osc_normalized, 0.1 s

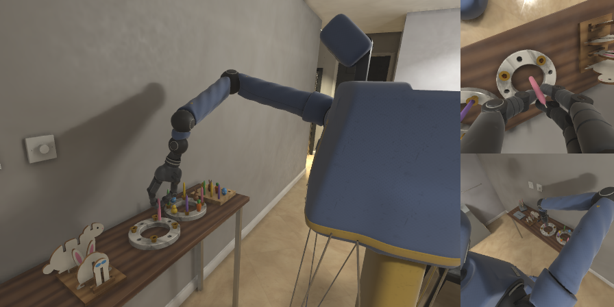R 756 134 170, 30 13 -95, 53 80 28, 1, tips 0 -12 177, 15 14 179, -15 7 176. Base. Camera 138 944 659, 34 -90 -26, -93 -36 3

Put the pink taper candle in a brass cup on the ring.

[-0.011, 0.094, -0.037, -0.004, -0.003, 0.045, 1.00, 0.000, 0.000, 0.000, 0.000, 0.000, 0.000, 0.000, 0.000, 0.000, 0.000, 0.000, -0.001]
